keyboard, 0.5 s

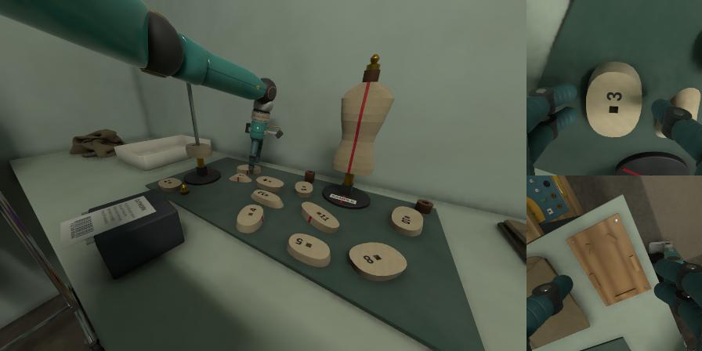R 448 -37 -246, 0 100 0, -83 0 -55, 72, tips 0 -46 146, 12 44 146, -12 44 146. L -37 211 597, -18 98 3, -8 2 -100, 66, tips 0 42 146, 12 -41 147, -12 -41 147. Base. Head 52 24. Camera 1054, 0 40 92, 100 0 0

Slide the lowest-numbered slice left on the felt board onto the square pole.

L> a3 f15 x10 thumb 0 -5 0 index 0 5 0 middle 0 5 0
